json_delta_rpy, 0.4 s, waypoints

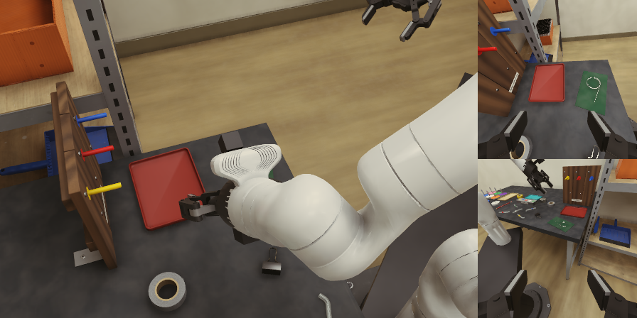R 350 -122 1037, 19 81 -56, 96 -27 -6, 85. L 432 392 1011, 61 -35 -71, -60 -79 -13, 85. Camera 194 723 1607, 33 -53 -78, -86 -51 -1

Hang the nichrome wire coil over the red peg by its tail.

{"right": {"position": {"x": 0.0, "y": -0.1, "z": 0.1}, "rotation": {"roll": 0.1, "pitch": 0.0, "yaw": 0.0}}, "left": {"position": {"x": 4.3, "y": -97.5, "z": -43.6}, "rotation": {"roll": 9.1, "pitch": 5.9, "yaw": -14.2}}}
